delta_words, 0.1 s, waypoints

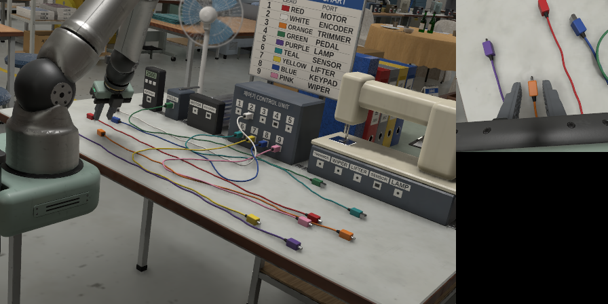R -304 499 1666, -29 87 41, 82 0 57, 30. Base. Camera 1364, 4 32 95, 99 -14 0

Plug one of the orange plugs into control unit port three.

R down 43 near 1 ccw 2 B500500500
